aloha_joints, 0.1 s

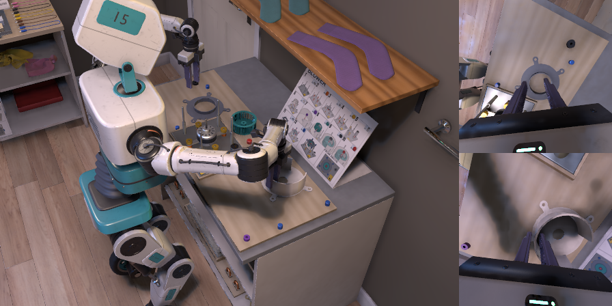R joints 111 49 -124 101 -80 70 119, 465 -269 866, 0 0 -100, 95 31 0, 21. L joints 123 63 -122 109 -77 84 -17, 426 330 946, 0 0 -100, 85 53 0, 45. Torso joints 334. Base. Camera -227 -1247 2142, 34 64 -69, 89 -46 0
[2.142, 1.101, -2.126, 1.897, -1.349, 1.460, -0.303, 0.35, 1.930, 0.848, -2.163, 1.769, -1.389, 1.218, 2.072, 0.17, 0.334, 0.000, 0.000, 0.000]

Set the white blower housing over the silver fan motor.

[2.142, 1.101, -2.126, 1.897, -1.349, 1.460, -0.303, 0.35, 1.929, 0.848, -2.164, 1.769, -1.390, 1.217, 2.072, 0.03, 0.334, 0.000, 0.000, 0.000]
